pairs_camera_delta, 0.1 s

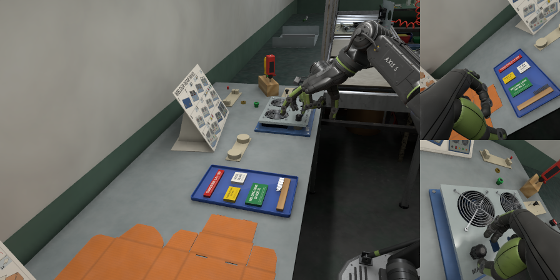R 396 -135 1442, 7 89 46, -40 -39 83, 36, tips 14 21 124, 24 72 125, 6 72 125, -10 40 66, -21 40 59. L 279 -69 858, 8 88 47, 93 10 -34, 61, tips 14 -6 125, 19 -31 88, 4 -132 119, -9 -33 68, -19 -34 62. Base. Camera 690, -7 -88 -47

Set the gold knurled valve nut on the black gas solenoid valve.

R: position x=-2 y=-7 z=+2 grip=+4 thumb thumb_x=+1 thumb_y=-3 thumb_z=+0 index index_x=+0 index_y=+3 index_z=+0 middle middle_x=+0 middle_y=+4 middle_z=+0 ring ring_x=+0 ring_y=+0 ring_z=+0 little little_x=+0 little_y=+0 little_z=-1 | L: position x=+0 y=+0 z=+0 grip=+1 thumb thumb_x=+0 thumb_y=+0 thumb_z=+0 index index_x=+0 index_y=+0 index_z=+0 ring ring_x=+0 ring_y=+0 ring_z=-1 little little_x=+1 little_y=+0 little_z=+1 | base forward=+0 left=+0 turn_left=+0.0
